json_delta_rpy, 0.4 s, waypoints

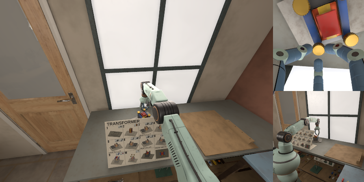R 699 38 119, -1 -1 -100, 43 90 -1, 27, tips 0 -21 146, 18 11 146, -19 10 147. Base. Camera 56 198 734, 84 -11 -53, -13 -99 0

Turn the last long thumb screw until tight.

{"arm": {"position": {"x": 0.1, "y": -0.2, "z": 0.1}, "rotation": {"roll": 0.4, "pitch": 0.2, "yaw": 50.1}, "grip": 0.13, "thumb": {"thumb_x": 0.0, "thumb_y": 2.0, "thumb_z": -0.5}, "index": {"index_x": -3.0, "index_y": -1.5, "index_z": -1.0}, "middle": {"middle_x": 4.0, "middle_y": -2.0, "middle_z": -1.0}}, "base": {"forward": 0.1, "left": 0.1, "turn_left": 0.0}}
